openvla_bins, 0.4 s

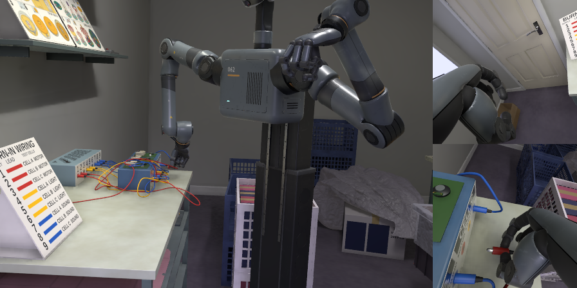R -202 116 2084, -41 91 5, 30 8 95, 0, tips 17 34 108, 25 55 109, 6 45 63, -14 43 57. L 191 -148 1050, -20 98 4, 79 14 59, 10, tips 18 -28 107, 26 -65 109, 6 -44 75, -13 -40 67. Base. Camera 1307, 4 -99 -16

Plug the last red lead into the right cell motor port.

112 131 130 127 141 107 0 128 129 128 127 127 128 128 128 128 128 128 128 128 128 128 128 128 128 27 128 128 128 128 128 128 128 128 128 128 128 128 128 128 128
